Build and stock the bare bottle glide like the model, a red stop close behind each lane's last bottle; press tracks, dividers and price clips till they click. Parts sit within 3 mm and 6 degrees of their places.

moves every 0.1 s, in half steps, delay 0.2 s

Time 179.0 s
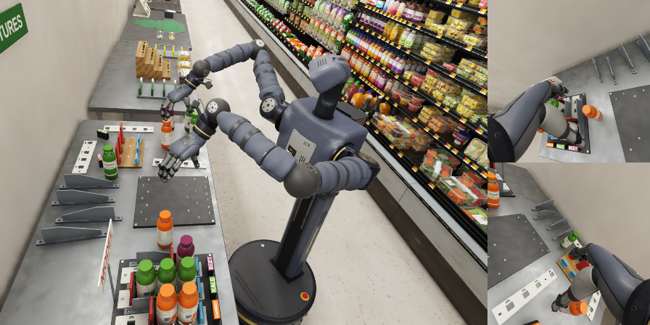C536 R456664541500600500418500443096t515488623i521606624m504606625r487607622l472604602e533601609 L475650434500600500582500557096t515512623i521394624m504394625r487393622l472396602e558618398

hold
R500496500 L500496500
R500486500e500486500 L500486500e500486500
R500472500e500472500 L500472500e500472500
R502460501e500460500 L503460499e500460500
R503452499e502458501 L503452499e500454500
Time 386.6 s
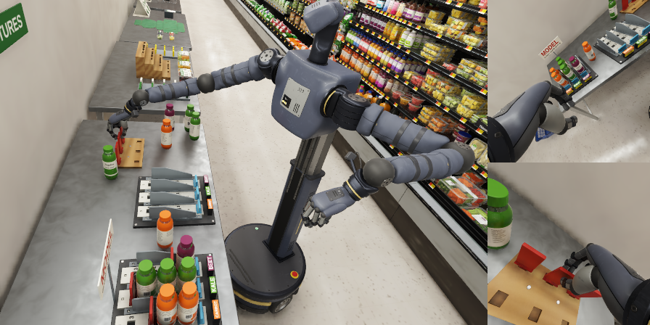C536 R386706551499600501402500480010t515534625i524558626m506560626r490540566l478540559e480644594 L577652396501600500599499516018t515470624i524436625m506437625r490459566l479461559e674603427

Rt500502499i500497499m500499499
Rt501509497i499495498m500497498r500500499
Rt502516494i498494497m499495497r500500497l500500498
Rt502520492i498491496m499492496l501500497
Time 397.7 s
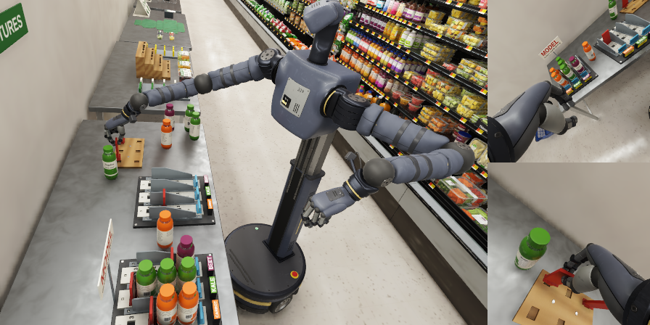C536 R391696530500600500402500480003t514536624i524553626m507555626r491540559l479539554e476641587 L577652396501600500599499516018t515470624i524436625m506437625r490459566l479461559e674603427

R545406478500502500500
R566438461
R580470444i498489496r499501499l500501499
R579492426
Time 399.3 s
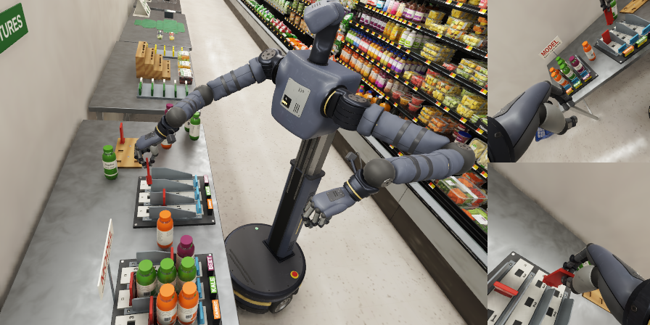C536 R439688477500600501402501480003t515536624i525553626m507555626r490543556l478542551e480647561 L577652396501600501599499516018t515470624i524436625m506437625r490459566l479461559e674603427

R503544499
R500520500
R500510500
hold
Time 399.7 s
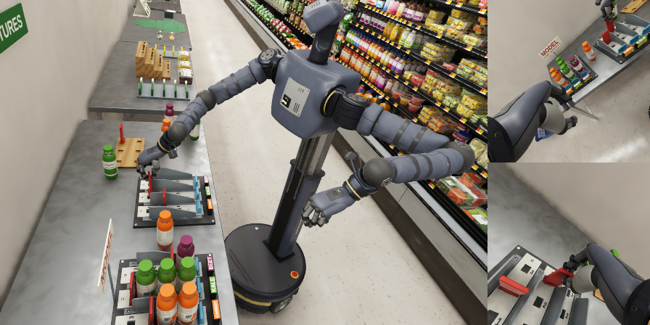C536 R440699476500600500402500480003t515536624i525553626m507555626r490543556l478542551e483651561 L577652396501600500599499516018t515470624i524436625m506437625r490459566l479461559e674603427

hold
R499500502
hold
R499500502500502500500
R500498500502508501500
R498500499502514501500
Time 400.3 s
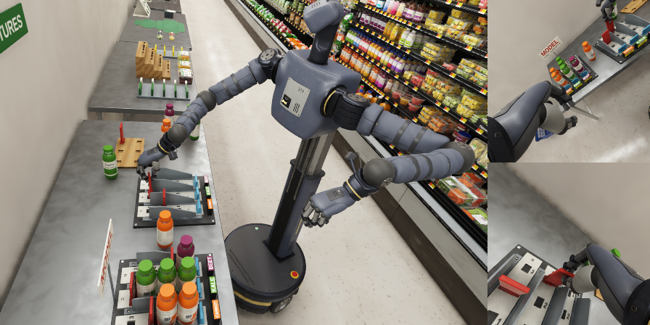C536 R440700476500600500402500480003t515536624i525553626m507555626r490543556l478542551e483651561 L577652396501600500599499516018t515470624i524436625m506437625r490459566l479461559e674603427

R496500498502516501500
R496500498503516499500
R496500498503512499500
Rt504518494i496489496
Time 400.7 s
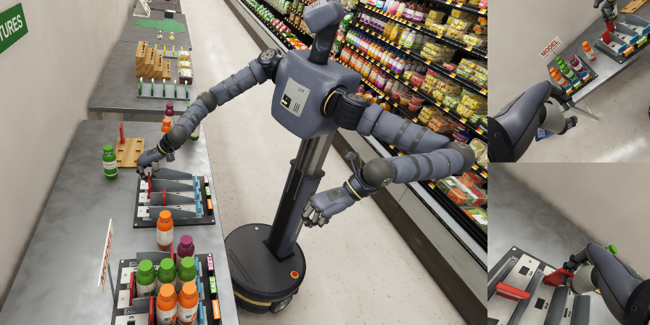C536 R439700476500600501400500491003t515536624i525553626m507555626r490543556l478542551e484651557 L577652396501600500599499516018t515470624i524436625m506437625r490459566l479461559e674603427

hold
hold
R499502502499500502500
R498504499
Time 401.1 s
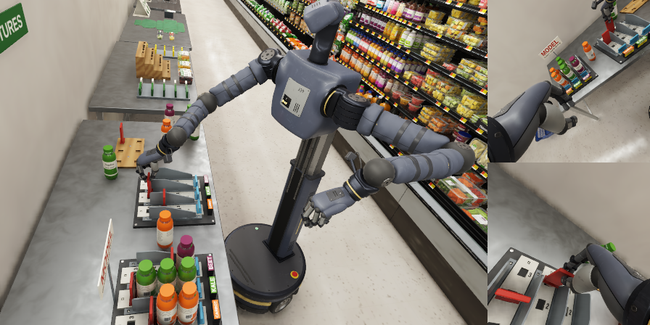C536 R439700476500600502400500493003t515536625i524553626m506555626r490543556l478542551e484651556 L577652396501600500599499516018t515470624i524436625m506437625r490459566l479461559e674603427

R500508500
R500508500
R500510500
R500512500
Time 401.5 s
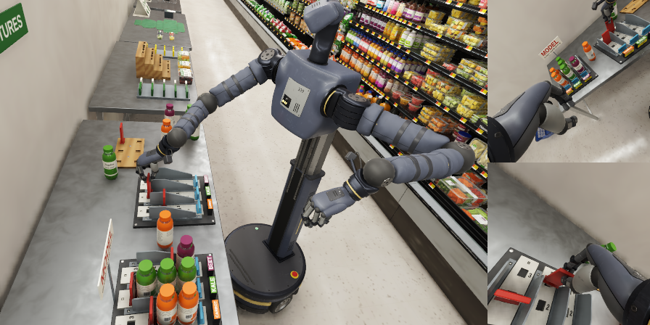C536 R439701476499600502400500493003t515536625i524553626m506555625r490543556l478542551e484652556 L577652396501600500599499516018t515470624i524436625m506437625r490459566l479461559e674603427

R502512501
R503514503
R503518503
R503520503
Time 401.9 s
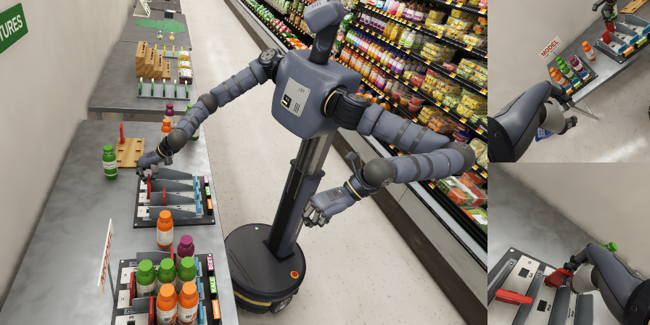C536 R439702475499600501400499493003t515536625i524553626m506554625r490543556l478542551e485652555 L577652396501600500599499516018t515470624i524436625m506437625r490459566l479461559e674603427

hold
R500520504
Rt503519493m499493497
hold
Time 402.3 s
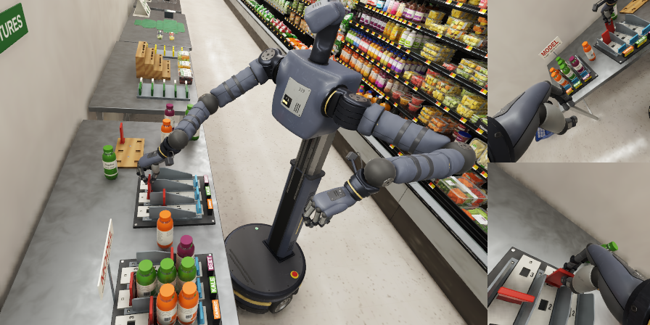C536 R440702475499600501400499493003t515536625i524553626m506554625r490543556l478542551e485652555 L578652396501600500599499516018t515470624i524436625m506437625r490459566l479461559e674603427

R499518506
R499512506
R499504506
R500496504
R499490502
R499490502
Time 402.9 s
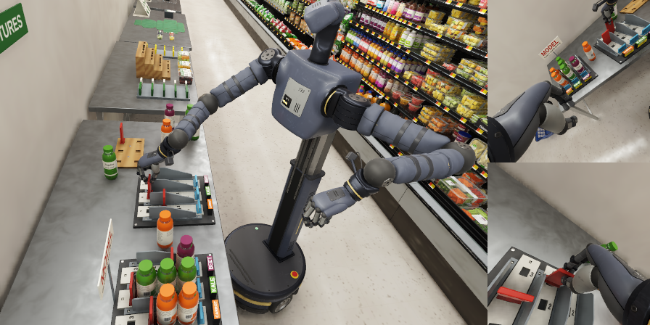C536 R440702476499600501400499493003t515536624i524553626m506555625r490543556l478542551e485652556 L577652396501600500599499516018t515470624i524436625m506437625r490459566l479461559e674603427

R500492500
hold
hold
hold
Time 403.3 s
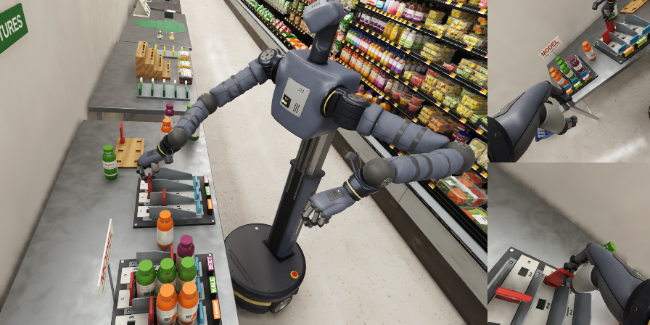C536 R440700476499600502400500493003t515536624i524553626m506555626r490543556l478542551e485652556 L577652396501600500599499516018t515470624i524436625m506437625r490459566l479461559e674603427

R499500502498496499500
R497500501495494498500
R497500503494494499500
R497500501494494499500
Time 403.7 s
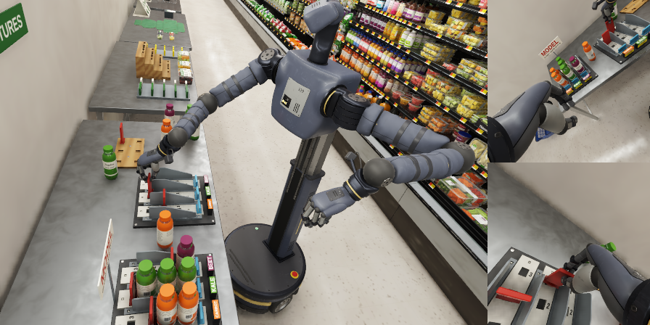C536 R439700476500600501400500491003t515536624i524553626m506555626r490543556l478542551e484652557 L577652396501600500599499516018t515470624i524436625m506437625r490459566l479461559e674603427

R497502501
R499506502498498499500t502519493i497488495
R500512500
R500514500
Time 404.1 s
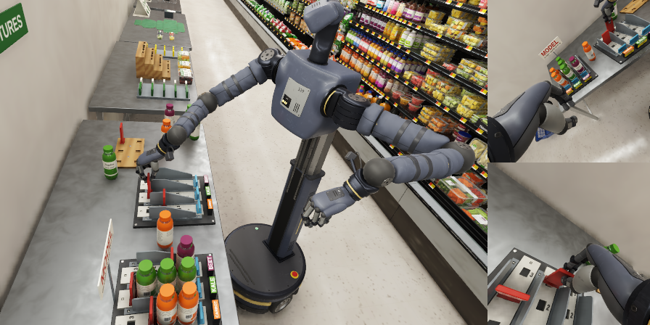C536 R439701476501600497401500488003t515536624i524553626m506555626r490543556l478542551e484652559 L577652396501600500599499516018t515470624i524436625m506437625r490459566l479461559e674603427

R502512501
R504510502
R504508500
R504508500e497498501
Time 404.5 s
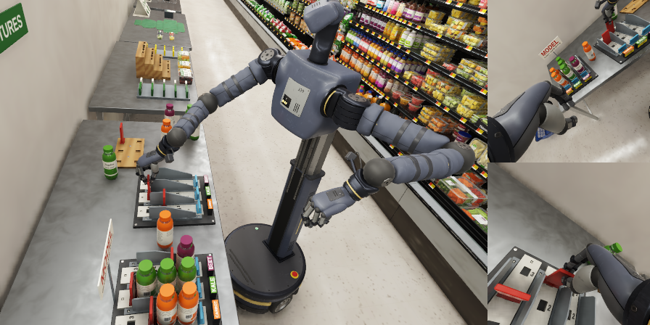C536 R439703476501600497401500488003t514536624i523553626m506555626r490543556l478542551e485653559 L577652396501600500599499516018t515470624i524436625m506437625r490459566l479461559e674603427

hold
hold
hold
R499504502t502514495i498492496m500495497
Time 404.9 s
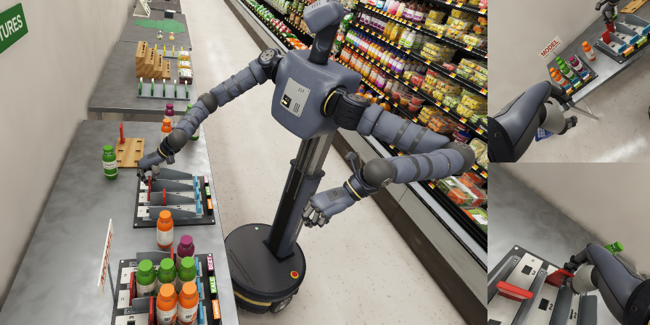C536 R440704476500600497401500488003t514536624i523552626m506555626r490543556l478542551e485653559 L577652396501600500599499516018t515470624i524436625m506437625r490459566l479461559e674603427

Rt501505499i499497499m500498499
Rt500499500i500501500m500501500
R500500500t500498500i500502500m500502500
R499480502t500497500i500503500m500503500
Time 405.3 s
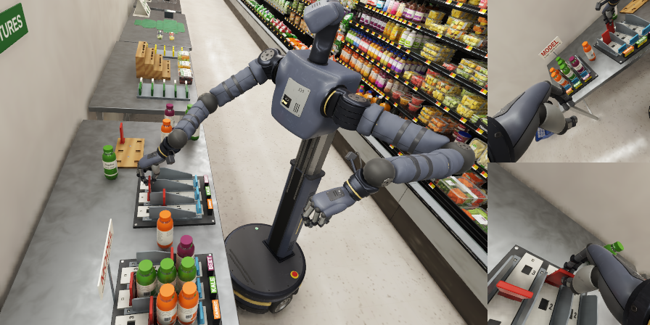C536 R440704476500600497401500488005t514535625i523553626m506555625r490543556l478542551e485653559 L577652396501600500599499516018t515470624i524436625m506437625r490459566l479461559e674603427

R496454505t500496500i500504500m500504500
R477446531t501490500i500514500m500511500r500500503l500498504
R460454561i500514500m500512500r500499504l500499503
R447462579503500499500m500509500r500498507l501498506
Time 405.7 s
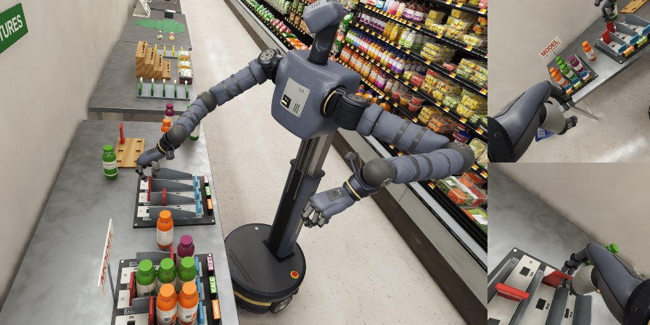C536 R438697478500600497401500488016t514529625i523559626m506561625r490543557l478541551e483651562 L577652395501600501599499516018t515470624i524436625m506437625r490459566l479461559e674603427

R443466584t500498500l501500503e479474567
R442470586r500500503l500500503e481472571
R442476586r500500502l500500502
R444484587r500500502
